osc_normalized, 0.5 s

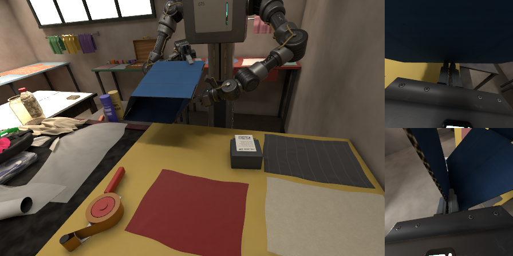R 468 -29 1158, 82 52 -23, -26 -2 -96, 3. L 551 -29 1007, 4 -96 -29, -100 -4 0, 4. Base. Camera 1287 268 1366, -78 -31 -54, -32 94 -8

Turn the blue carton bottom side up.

[0.000, 0.000, 0.000, 0.000, 0.000, 0.000, 1.00, 0.025, -0.106, 0.083, -0.088, -0.004, -0.001, 0.87, 0.000, 0.000, 0.000]
